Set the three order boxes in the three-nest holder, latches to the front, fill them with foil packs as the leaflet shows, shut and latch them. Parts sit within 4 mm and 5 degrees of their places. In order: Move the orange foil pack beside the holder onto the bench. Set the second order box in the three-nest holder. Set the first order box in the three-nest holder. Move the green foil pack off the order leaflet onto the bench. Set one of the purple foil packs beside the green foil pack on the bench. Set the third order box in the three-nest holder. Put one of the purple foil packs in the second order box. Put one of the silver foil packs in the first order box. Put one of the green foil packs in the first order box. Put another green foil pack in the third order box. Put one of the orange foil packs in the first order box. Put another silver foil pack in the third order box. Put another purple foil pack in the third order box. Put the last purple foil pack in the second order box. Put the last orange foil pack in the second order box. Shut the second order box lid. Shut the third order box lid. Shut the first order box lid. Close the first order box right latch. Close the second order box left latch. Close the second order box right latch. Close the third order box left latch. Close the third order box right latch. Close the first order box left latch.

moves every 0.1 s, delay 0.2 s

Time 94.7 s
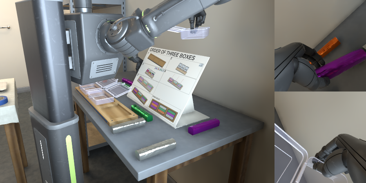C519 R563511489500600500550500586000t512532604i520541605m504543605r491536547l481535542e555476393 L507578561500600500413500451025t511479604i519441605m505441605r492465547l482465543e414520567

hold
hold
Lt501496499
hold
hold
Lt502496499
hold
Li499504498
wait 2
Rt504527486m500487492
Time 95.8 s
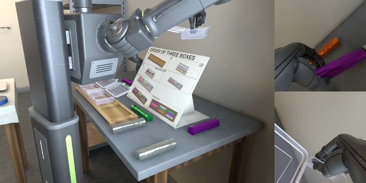C519 R563511489500600500550500586000t512532604i520541605m504543605r491536547l481535542e555476393 L507578561500600500413500451025t512479604i519441605m505441605r492465547l482465543e414520567

Li500504500
hold
hold
L499501504496501497500
L499502511491502494500
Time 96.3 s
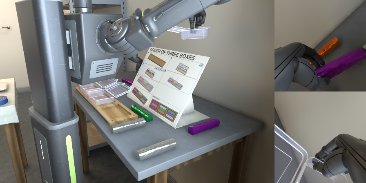C519 R563511489500600500550500586000t512532604i520540605m504542605r491536547l481535542e555476393 L507578561500600500413500451025t512479604i519441605m505441605r492465547l482465543e414520567

L498504519486503490500
L498504523484503488500t500497500
L498504525483503487500
L498504525482503486500
L499505526482503486500
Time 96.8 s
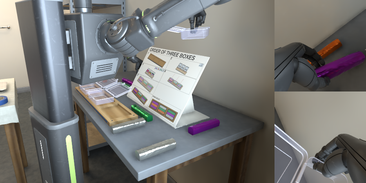C519 R563511489500600500550500586000t512532604i520540605m504542605r491536547l481535542e555476393 L507580566509598485412501453026t512480604i519441605m505441605r492465547l482465543e409521567

L499505526483503486500
L499510524485503487500
L499517519488502489500
L499524512491501492500
L499527506t501497499
